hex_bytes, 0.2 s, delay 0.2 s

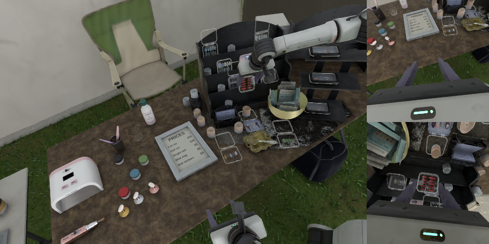R 198 587 791, -7 85 52, -99 0 -13, 71. L 8 672 256, -21 71 68, 95 0 30, 70. Camera 751, -12 71 70, 99 17 0

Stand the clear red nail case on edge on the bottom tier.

8857F99338008008007AD800800800800800800742
